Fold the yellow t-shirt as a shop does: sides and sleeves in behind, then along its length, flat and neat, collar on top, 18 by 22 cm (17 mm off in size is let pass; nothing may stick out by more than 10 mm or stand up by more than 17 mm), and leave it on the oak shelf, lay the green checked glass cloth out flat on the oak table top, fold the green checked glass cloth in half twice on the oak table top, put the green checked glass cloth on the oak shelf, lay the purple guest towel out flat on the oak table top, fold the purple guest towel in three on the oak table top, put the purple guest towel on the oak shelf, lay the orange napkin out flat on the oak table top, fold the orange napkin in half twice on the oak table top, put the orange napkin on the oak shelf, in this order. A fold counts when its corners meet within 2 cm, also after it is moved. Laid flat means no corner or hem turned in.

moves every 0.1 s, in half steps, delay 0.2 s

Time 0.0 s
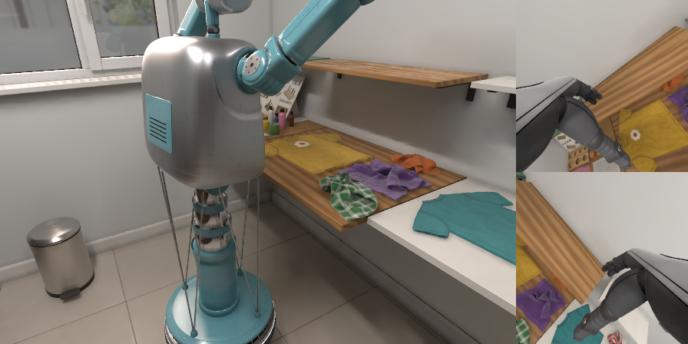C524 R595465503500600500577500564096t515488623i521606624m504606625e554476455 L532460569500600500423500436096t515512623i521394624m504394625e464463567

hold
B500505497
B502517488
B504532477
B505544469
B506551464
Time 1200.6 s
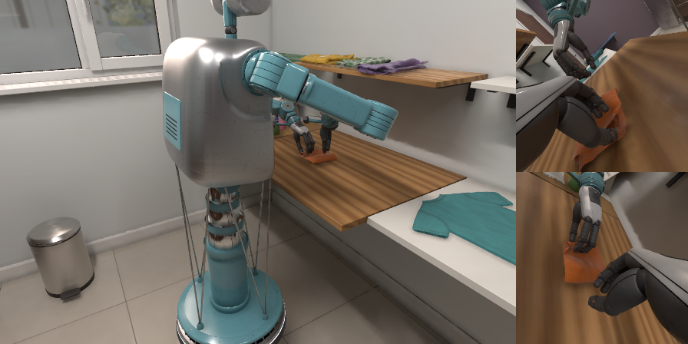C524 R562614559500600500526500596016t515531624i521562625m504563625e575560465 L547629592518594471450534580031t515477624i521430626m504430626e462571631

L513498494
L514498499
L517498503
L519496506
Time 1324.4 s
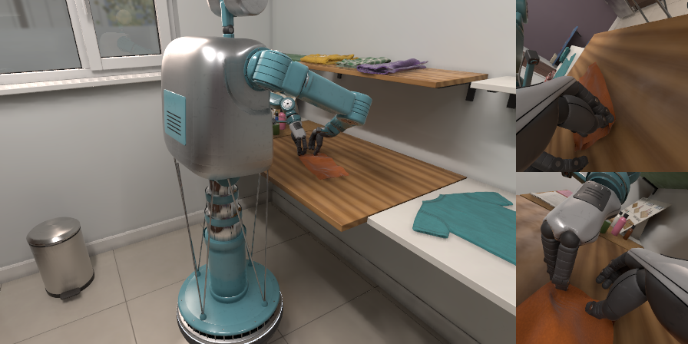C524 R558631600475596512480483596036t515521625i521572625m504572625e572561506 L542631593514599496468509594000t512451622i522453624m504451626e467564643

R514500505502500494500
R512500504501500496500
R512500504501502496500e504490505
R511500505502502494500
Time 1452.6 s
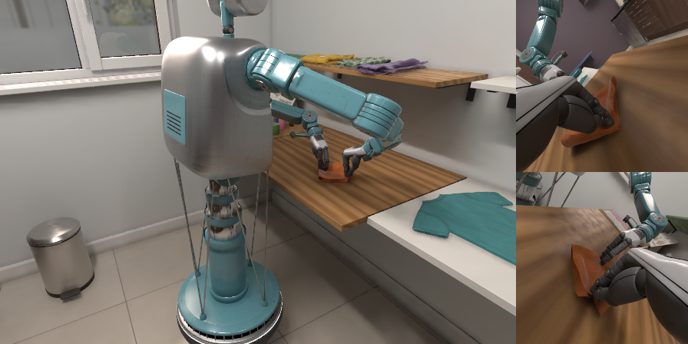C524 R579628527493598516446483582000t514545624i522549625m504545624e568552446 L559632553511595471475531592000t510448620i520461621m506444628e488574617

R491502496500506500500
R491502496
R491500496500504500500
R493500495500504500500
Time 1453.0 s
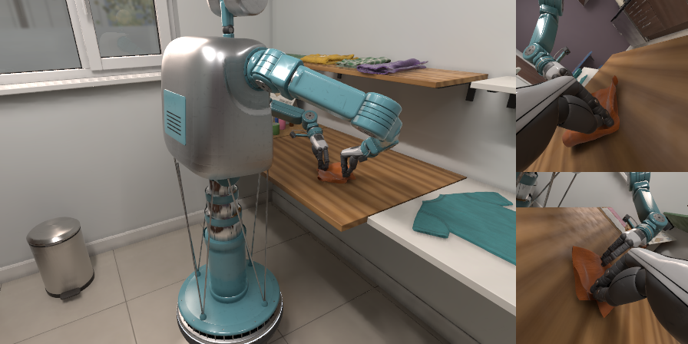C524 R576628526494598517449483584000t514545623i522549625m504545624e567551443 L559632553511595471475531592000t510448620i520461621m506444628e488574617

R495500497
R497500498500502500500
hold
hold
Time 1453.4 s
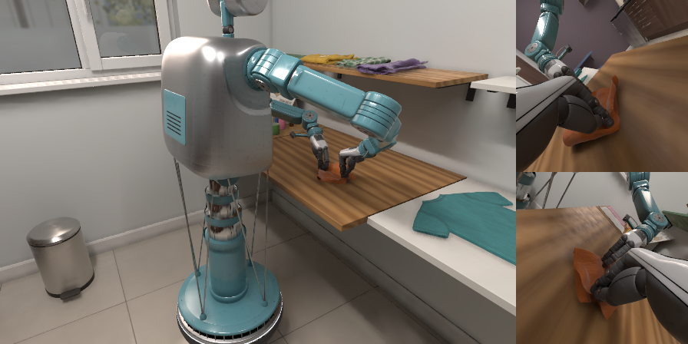C524 R575628525495598517451483585000t514545623i522549625m504545624e566550442 L559632553511595471475531592000t510448620i520461621m506444628e488574617

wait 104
R500500500500498500500
R498500499498494499500
R498500499498492499500
R497500498497490500500e509496508
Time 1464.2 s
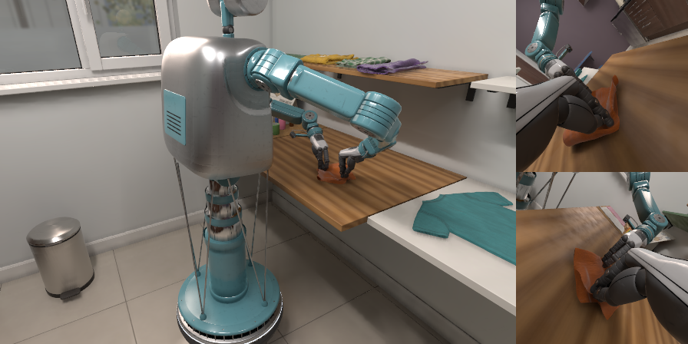C524 R575628525495598517450483585000t514546623i522549625m504545624e566550442 L559632553511595471475531592000t510448620i520461621m506444628e488574617

R497500498497488500500
R497500498497488498500
R497502498497488498500
R497504498498490499500
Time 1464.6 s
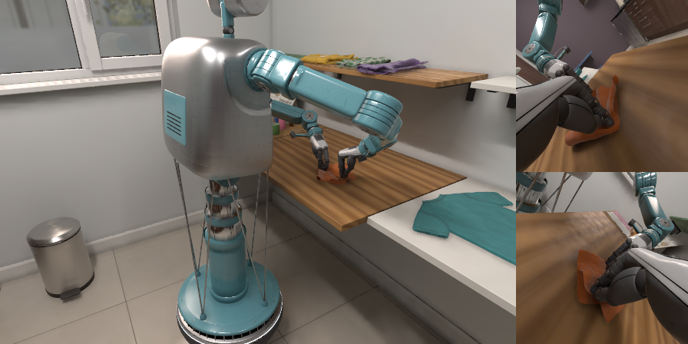C524 R574628524494599515443485581000t514546623i522548625m504545624e568550443 L559632553511595471475531592000t510448620i520461621m506444628e488574617

R498504499498494499500 L500504500
R498506499497496498500
R498508499497498498500
R499508502497500498500
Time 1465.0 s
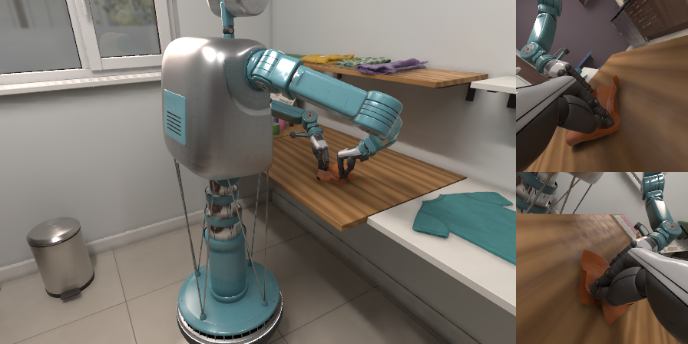C524 R574628524494599513438487577000t514546623i522548625m504545624e568550444 L559632553511595471475531592000t510448620i520461621m506444628e488574617

R500508500
hold
R500502500
hold
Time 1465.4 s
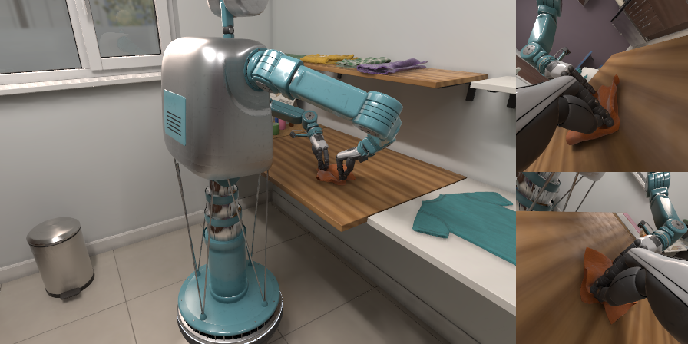C524 R574630524496599511437489577000t513547623i522548625m504545624e569551445 L559632553511595471475531592000t510448620i520461621m506444628e488574617

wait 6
R501502498497500498500t506528484i496478488m501492495
R502502497493500495500t504509495i498493496m500506500
R505502496493500493500t502486501i500514501m500518501
R505502496493500493500t502477502i500518501m500519501
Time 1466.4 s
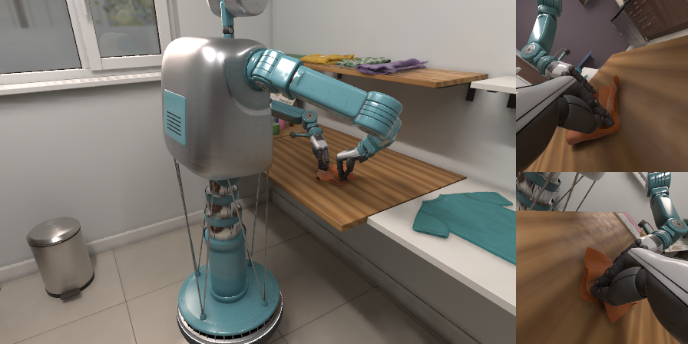C524 R574630524496599510437490577000t513547623i522548625m504545624e569551445 L559632553511595471475531592000t510448620i520461621m506444628e488574617

R503502495492500494500t502472503i499519500m500514501
R502500497493500495500i498512499m500510501
R502500497495500497500t500495501i499504500m501508501
R503500495t500501500m501507501
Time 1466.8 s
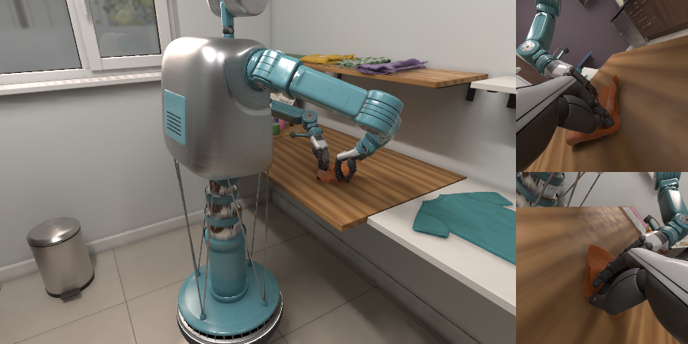C524 R575630523501600504437497578019t515530624i522565626m504562625e569550446 L559632553511595471475531592000t510448620i520461621m506444628e488574617

R505500493m500505500
R506500495i500499500m500502500
hold
R501500498502500501500m500499500
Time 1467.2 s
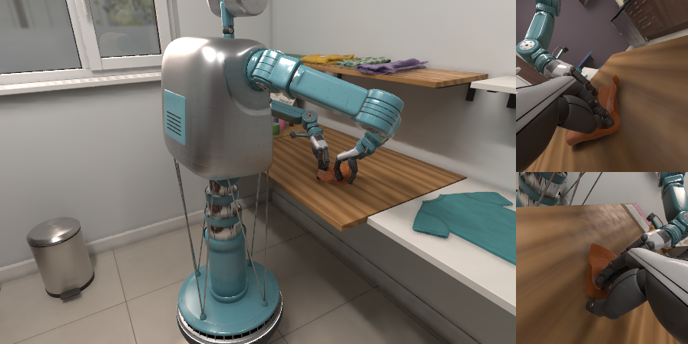C524 R575630522503600502437500578030t516525624i521569626m505571625e569549445 L559632553511595471475531592000t510448620i520461621m506444628e488574617

R501502498507500505500
R502504497510500510500m500498500
R502506497514500512500
R501504498515500513500m500498500
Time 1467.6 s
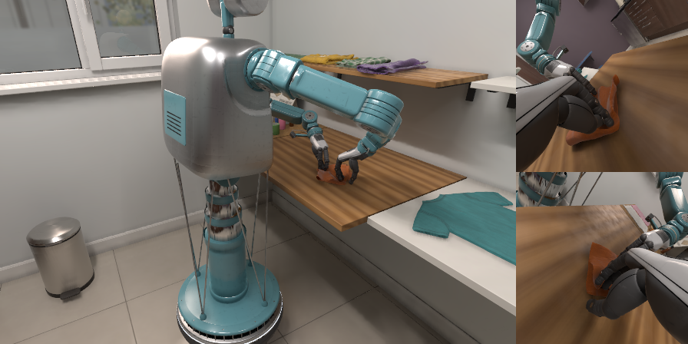C524 R576630521501600504437498578030t516525624i521569626m504571625e569550445 L559632553511595471475531592000t510448620i520461621m506444628e488574617

R501504498514500512500
R504504498515500510500
R504504498511500508500
R501504498508500506500
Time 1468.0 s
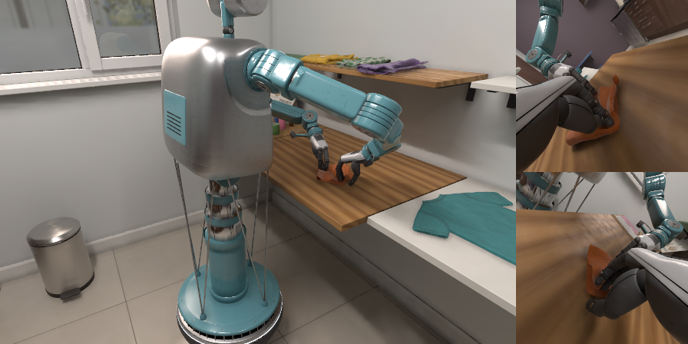C524 R576631521492599514438484577029t516525624i521569626m504569625e568552444 L559632553511595471475531592000t510448620i520461621m506444628e488574617

R500502500505500503500
Rt499500500
hold
hold
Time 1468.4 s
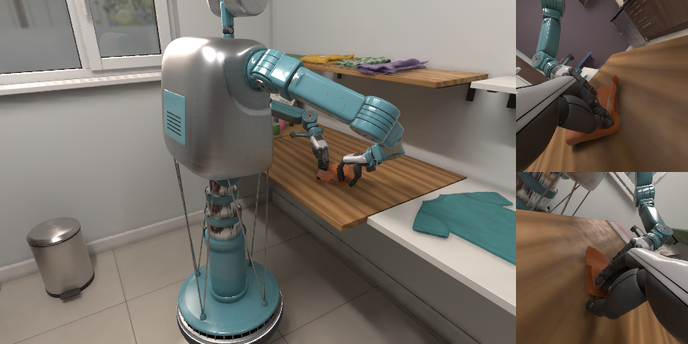C524 R576631521488597521439476575028t516525624i521569626m504568625e567554444 L559632553511595471475531592000t510448620i520461621m506444628e488574617

hold
hold
Rt499500501
hold
hold
Rt499500500
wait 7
Rt498500500
hold
hold
hold
hold
Rt499499499
hold
hold
hold
hold
Rt500499501
hold
hold
hold
hold
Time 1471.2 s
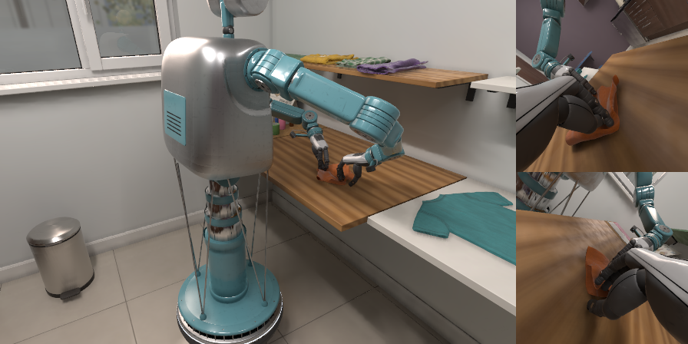C524 R576631521488597521439476575028t515525624i521569626m504568625e567554444 L559632553511595471475531592000t510448620i520461621m506444628e488574617

hold
hold
hold
Rt501499500
Rt501499501
hold
hold
Rt500498500
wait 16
Rt501498500
hold
hold
hold
hold
hold
hold
hold
hold
R497502500t500503500i500494499m500495500
R494502501t500504500
R493502503500500503500i500494500m500495500
R495502504503500502500t500504500m500497500
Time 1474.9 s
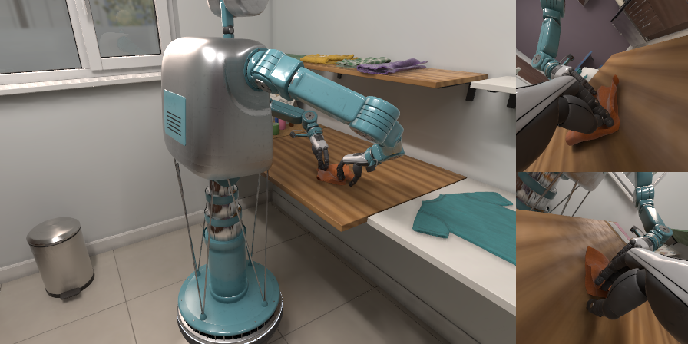C524 R576631521488597521439476575027t515525624i521567626m504567625e567554444 L559632553511595471475531592000t510448620i520461621m506444628e488574617

R498500503505500503500t500503500
R499500502508500506500t500506499i500496499m500498500
R500502500509500508500t501513496i499491497m500495498
R501504498509500508500t501516495i499489496m500493498
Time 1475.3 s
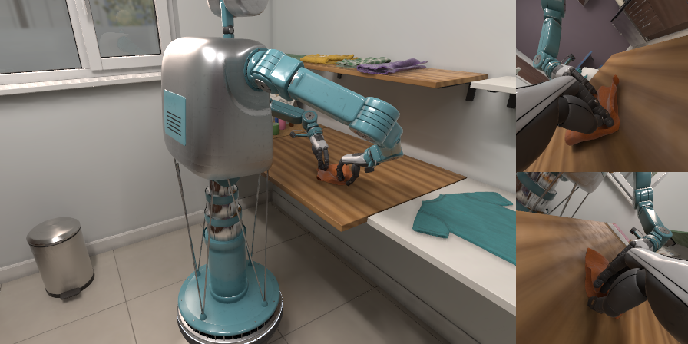C524 R575631522486596523439473575016t515530624i521562626m504562625e567554444 L559632553511595471475531592000t510448620i520461621m506444628e488574617

R503504500510500507500t500497502i500504501m500502501
R503504500508502506500t499491503
Rt499490503
R500500500502500501500
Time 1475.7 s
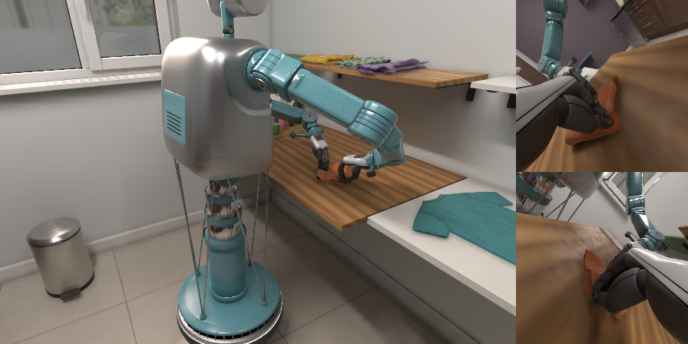C524 R575632522481594530441465573000t516542621i520554623m504557624e566557445 L559632553511595471475531592000t510448620i520461621m506444628e488574617

Rt499494501
hold
Rt500494502
hold
Rt500494502
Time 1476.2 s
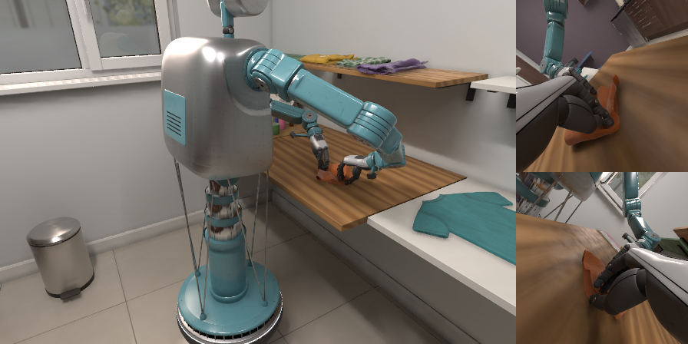C524 R575631522479593532442462572013t515534624i521562625m504562626e566557445 L559632553511595471475531592000t510448620i520461621m506444628e488574617

Rt500493501
hold
R500504500t500501501i500496500m500495500
R499504502502500501500t500503501i500495500m500494500
R498504503503500502500i500495500m500494500
R497506505504500505500t500505500i500495500m500494500
R495504504t500505500i500495500m500494500 L499504502
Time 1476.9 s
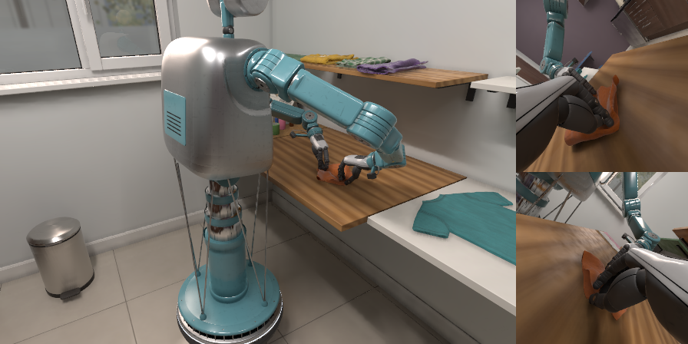C524 R575631522479592532442461572007t516536625i521558625m504557626e566557445 L559633553511595471475531592000t510448620i520461621m506444628e488574617

R495504504t500505500i500494500m500494500
R497502505t500505500i500494500m500494500
Rt500505500i500493499
Rt500505499m500497499
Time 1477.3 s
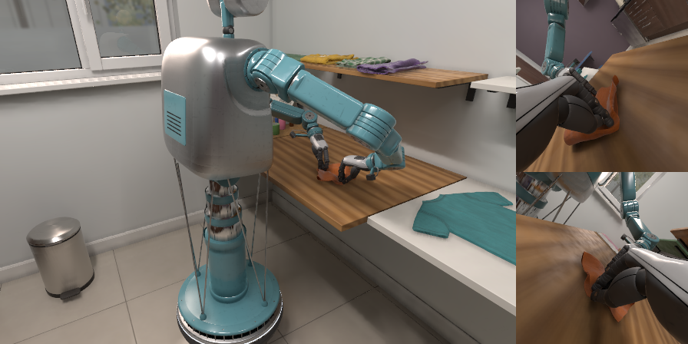C524 R574632523477591534443460571000t516542625i521553626m504550626e566558446 L559632553511595471475531592000t510448620i520461621m506444628e488574617

R500500500t501511496i499491497m500495497
Rt503525488i498482492m501490494
Rt505537479i496473486m501487492
Rt506537478i497473485m501487492
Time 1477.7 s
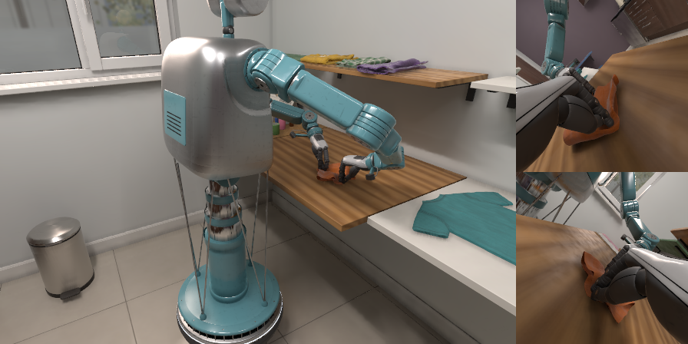C524 R574632523477591534443460571000t515543625i521551626m504548626e566559446 L559633553511595471475531592000t510448620i520461621m506444628e488574617

hold
Rt506535479
hold
hold
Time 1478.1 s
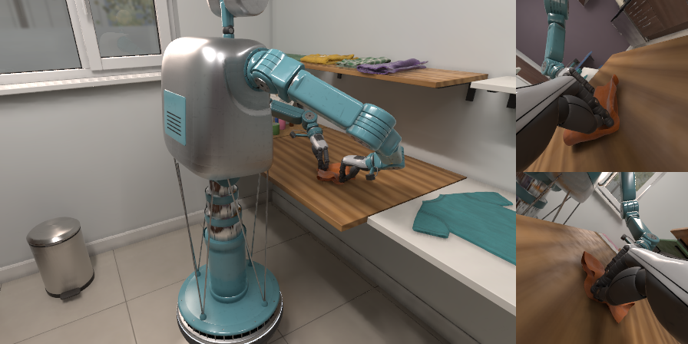C524 R574632523477591534443459571000t513547623i521549625m503546625e566559446 L559632553511595471475531592000t510448620i520461621m506444628e488574617

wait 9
R500498500
Re505492503
R502496501498498499500
R503494502
R502494504498498499500
R504492505497498498500
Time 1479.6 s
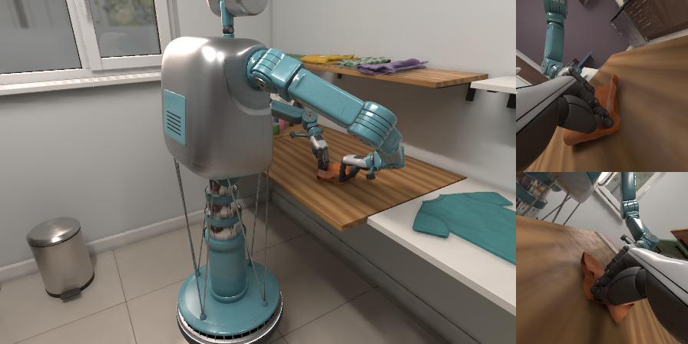C524 R574631523477592533442460571000t513547623i521548625m503546625e566557446 L559632553512595471476531592000t510448620i520461621m506444628e488574617

R505490503498498496500
R505490503498498496500
R503492502497498498500
R503492502497498498500
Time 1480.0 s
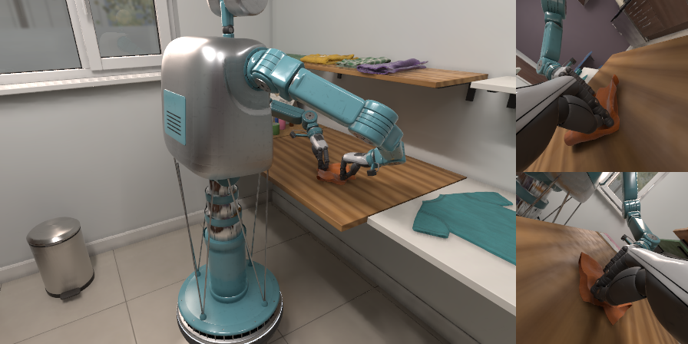C524 R574630524479593531441462571000t513547623i521548625m503546625e567556447 L559633553511595471475531592000t510448620i520461621m506444628e488574617

R503492502
R503494502498498499500
R503496502
R500498503498500499500
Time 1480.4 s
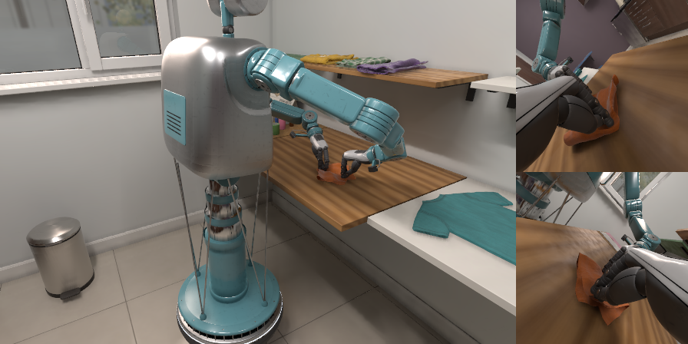C524 R575628524480593529439465571000t513547623i521548625m503546625e568555447 L559632553511595471475531592000t510448620i520461621m506444628e488574617

hold
hold
hold
hold
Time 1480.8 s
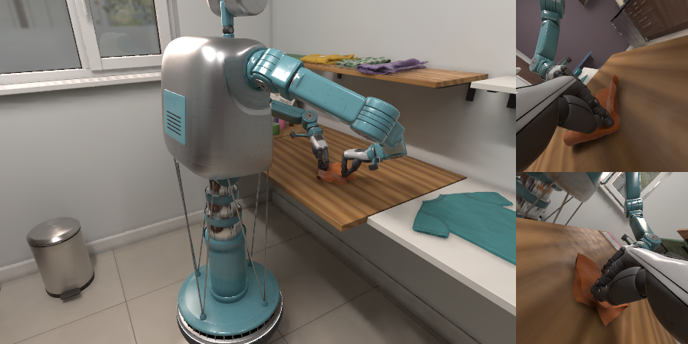C524 R575627525480594528439466571000t513547623i521548625m503546625e568555447 L559633553511595471475531592000t510448620i520461621m506444628e488574617

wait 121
R498500499498500499500
R496502499495502497500
R494502498492504494500
R491502499489504492500
R490502498488504489500
R490504498488504489500
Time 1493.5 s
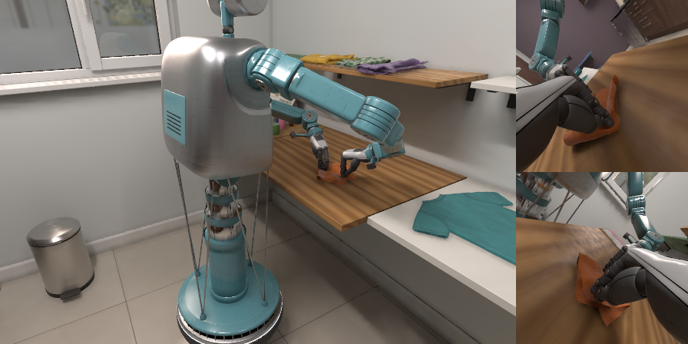C524 R575628524483595525439470573000t513547623i521548625m503546625e568554446 L559633553511595471475531592000t510448620i520461621m506444628e488574617

R491504499491504492500
R496506499493504495500
R497508500497502498500
R497510500498500499500
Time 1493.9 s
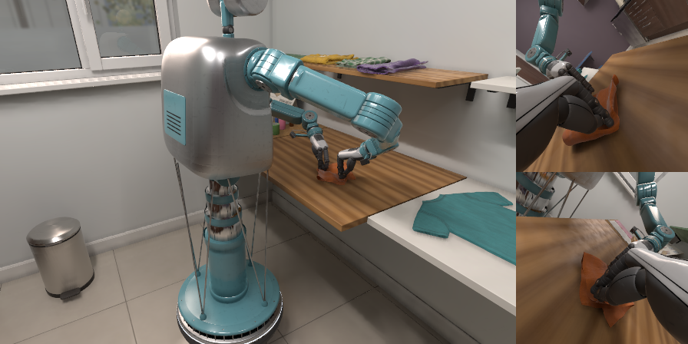C524 R573628524491598518439480577000t513547623i521548625m503546625e567551444 L559633553512595471475531592000t510448620i520461621m506444628e488574617

R498512499
R500512500
R500512500
R500510500
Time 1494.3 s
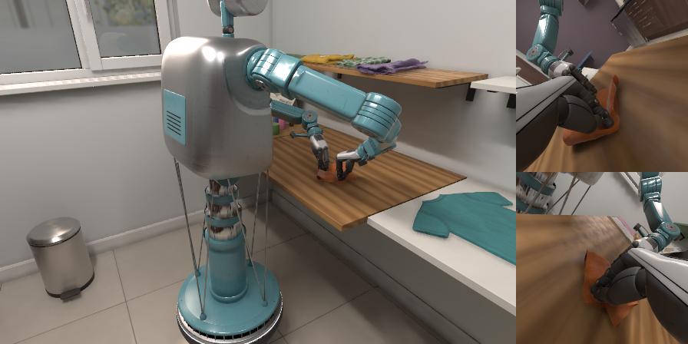C524 R572630524492598516440482578000t513547623i521548625m503546625e567552444 L559633553511595471475531592000t510448620i520461621m506444628e488574617

R497508498
R495506497
R492502494
R490502493
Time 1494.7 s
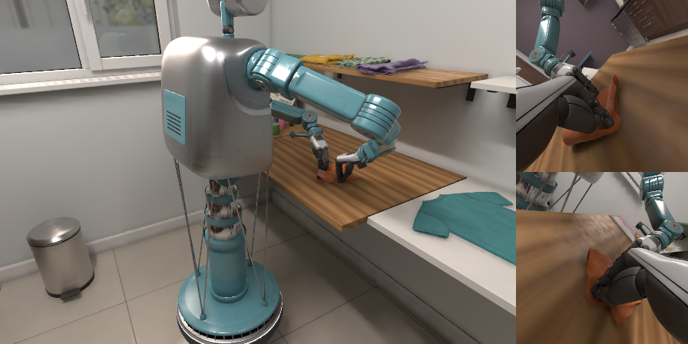C524 R572632524492598516440482578000t513547623i521548625m503546625e567553445 L559633553511595471475531592000t510448620i520461621m506444628e488574617

R490502493
R492502494t507533480
R493502495
R494502498
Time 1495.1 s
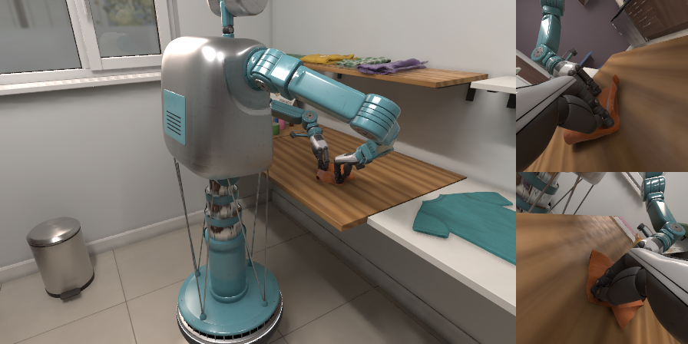C524 R570633522492598516440482578000t513547623i521548625m503546625e567552443 L559633553512595471475531592000t510448620i520461621m506444628e488574617

hold
R498502499
hold
hold
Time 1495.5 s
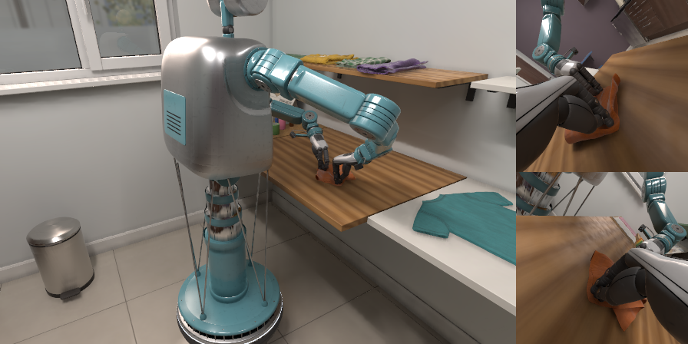C524 R569633522492598516440482578000t513547623i521548625m503546625e566552443 L559632553512595471475531592000t510448620i520461621m506444628e488574617

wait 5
R500498500493500495500t507530483i497477488m502490494
R501494498487500491500t504514492i498491495m501500498
R501494498485500490500t502488501i500510500m499517502
R501494498485500490500t501478502i501518501m499521501
R504496498486500488500t501477502i500517500m500517501
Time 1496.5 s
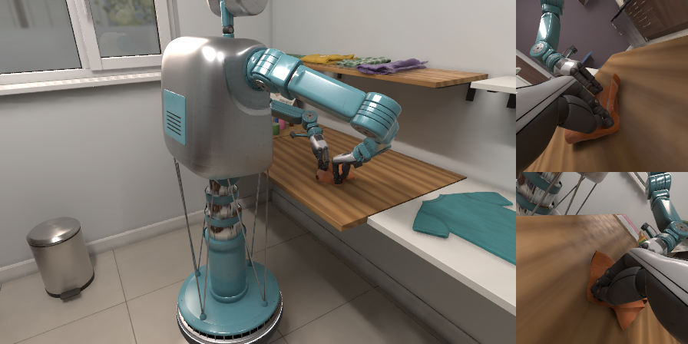C524 R569632521495599511439488578000t514547623i521550626m504547625e567551443 L559633553511595471475531592000t510448620i520461621m506444628e488574617

R504498498486500488500i500513500m501511500
R504498498487500491500t500494500
R502498497490500493500
R502498497
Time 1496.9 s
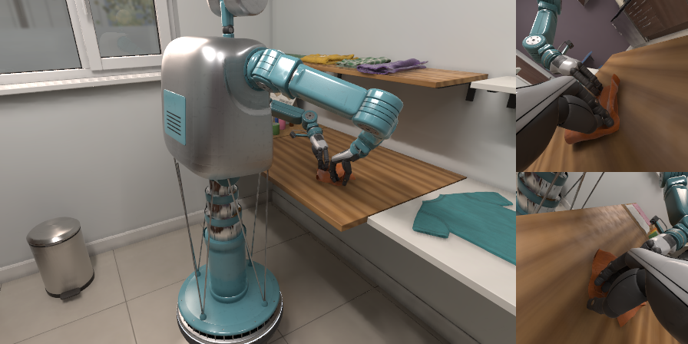C524 R570631520504600501439501579027t515525625i521568626m503567625e568549443 L559632553511595471475531592000t510448620i520461621m506444628e488574617

R502498497
R504498498
hold
R500500500
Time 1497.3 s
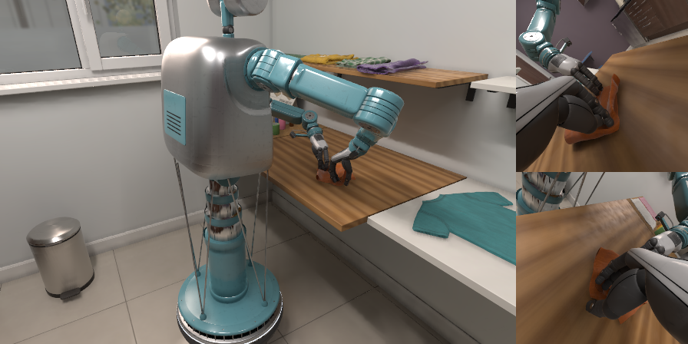C524 R571631520507600497439507579032t515523625i521570625m504570626e568548443 L559632553511595471475531592000t510448620i520461621m506444628e488574617

hold
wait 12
R500496500500502500500
R501492498502504501500
R502484497504510505500
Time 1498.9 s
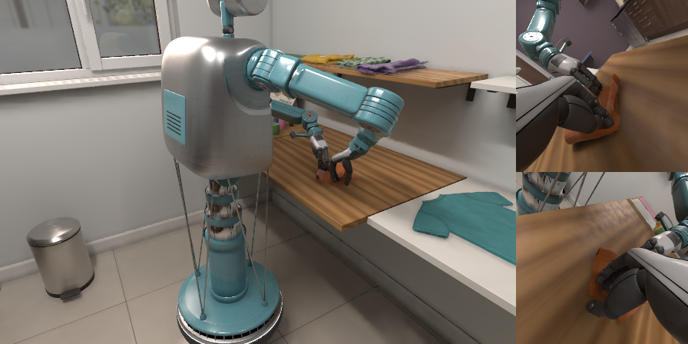C524 R571631519507600497439507579032t515523625i521570625m504570626e568548443 L559633553511595471475531592000t510448620i520461621m506444628e488574617

R502480497504516508500
R502478497504522508500
R501478498503526507500
R502482501502530504500
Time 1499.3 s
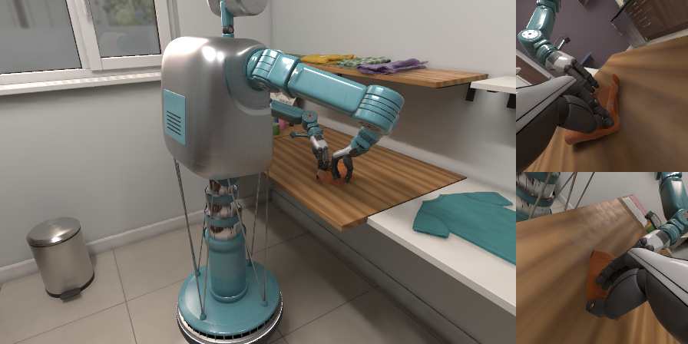C524 R571627519503600499446503584032t515523625i521570625m504570626e567546441 L559633553511595471475531592000t510448620i520461621m506444628e488574617

R500490503503532502500
R500494503502536501500
R500496503500536500500
R499496502500536500500
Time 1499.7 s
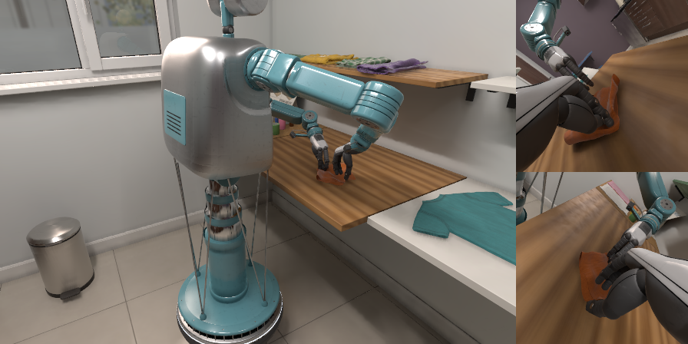C524 R571624519500600500467500594032t515523625i521570625m504570626e565544437 L559633553511595471475531592000t510448620i520461621m506444628e488574617

R498496503500536500500
R500496503500538500500
R500496503499538502500
R499496504499538502500
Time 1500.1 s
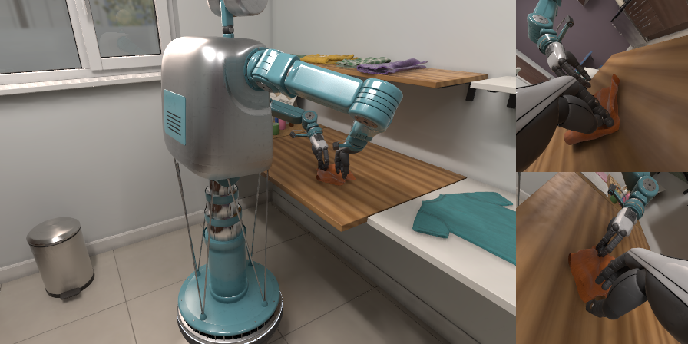C524 R571623520500600500493500600032t515523625i521570625m504570626e563542434 L559633553511595471475531592000t510448620i520461621m506444628e488574617

R499496504500536500500
R500494503500536500500
R500494503500538500500e500500500
R500496503500538500500
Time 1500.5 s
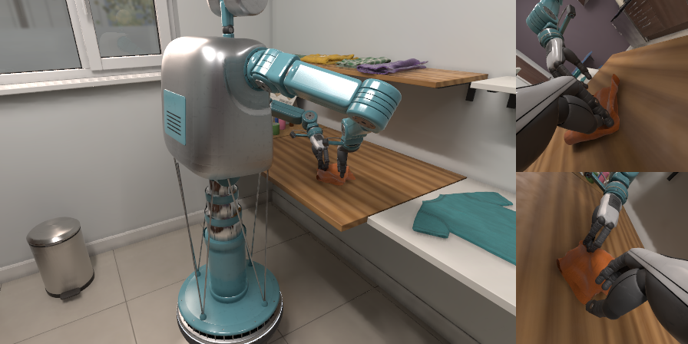C524 R571622520500600500520500598032t515523625i521570625m504570626e561542432 L559633553511595471475531592000t510448620i520461621m506444628e488574617

R501496506501538498500
R499498504500538500500
R499500504500538500500
R499502504500536500500
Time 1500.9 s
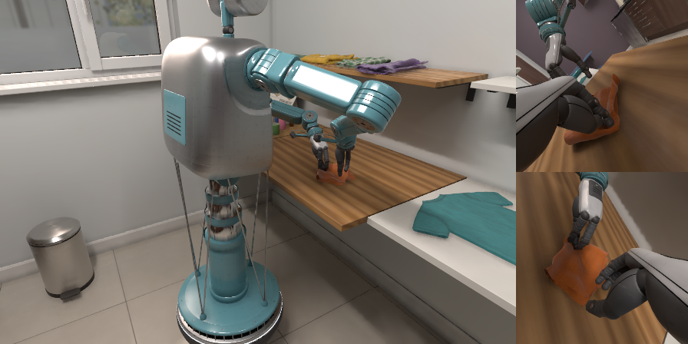C524 R571621521500600500546500589032t515523625i521570625m504570626e561543433 L559632553511595471475531592000t510448620i520461621m506444628e488574617

R499504504500536500500
R499504504500538500500
R499504502498538499500
R499504502498536499500
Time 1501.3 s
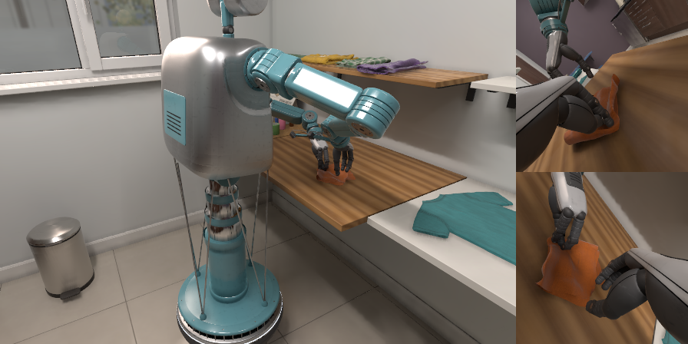C524 R571621522500600500569500573032t515523625i521570625m504570626e562547435 L559633553511595471475531592000t510448620i520461621m506444628e488574617

R499504504498536499500
R498504503498536499500
R498504503498536499500e509532533
R498504503498536499500
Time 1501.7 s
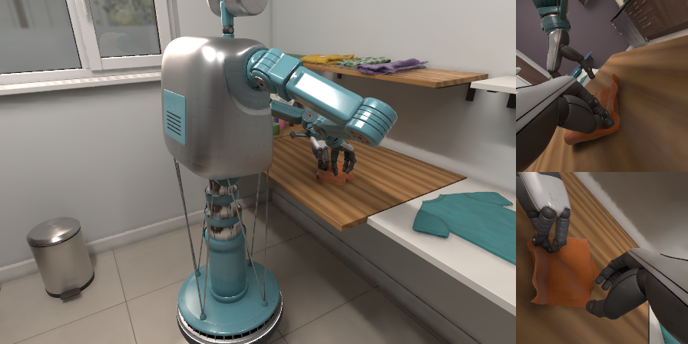C524 R570622523500600499586500551032t515523625i521570625m504570626e563554440 L559633553511595471475531592000t510448620i520461621m506444628e488574617

R499506504498536499500
R499506504497536500500
R499504504497536500500
R498504503500538500500
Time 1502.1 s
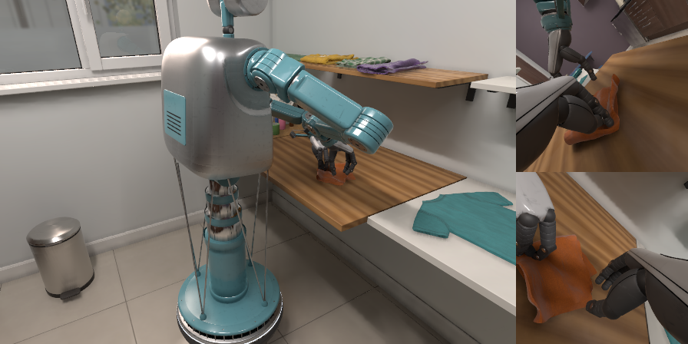C524 R570623523500600498597500526032t515523625i521570625m504570626e565561447 L559632553511595471475531592000t510448620i520461621m506444628e488574617

R499506502498536499500
R499504502498532499500e500524534
R500504503498528499500
R500502503500520500500
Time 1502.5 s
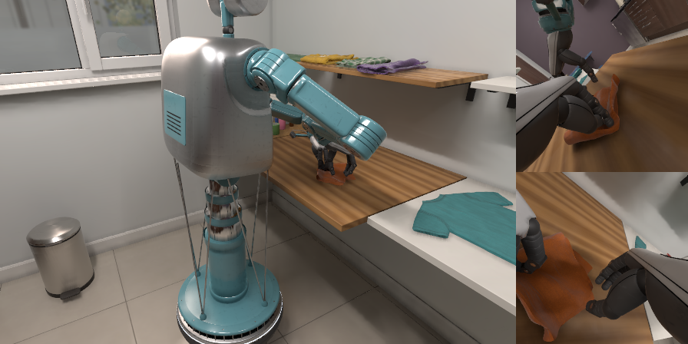C524 R570624524500600497600500499032t515523625i521570625m504570626e564568454 L559633553511595471475531592000t510448620i520461621m506444628e488574617

R499502502500512500500
hold
hold
hold
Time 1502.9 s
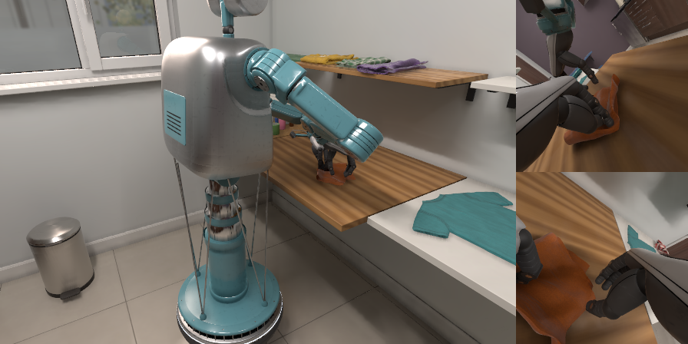C524 R569625524499600497599500486032t515523625i521570625m504570626e564572459 L559633553511595471475531592000t510448620i520461621m506444628e488574617

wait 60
R502500501498502499500t500499500i500501500m500501500
R503502502500504497500
R505504503499506494500
R508504503497510493500
